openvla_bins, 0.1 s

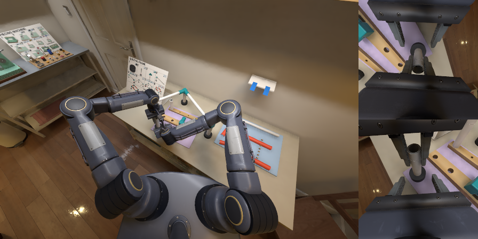R -131 55 828, -35 -16 92, 88 -38 27, 72. L -152 9 826, -1 59 81, -91 34 -25, 26. Base. Camera 774, 0 -59 -81

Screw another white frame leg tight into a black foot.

135 120 113 123 128 123 168 128 128 128 128 116 112 98 128 128 128
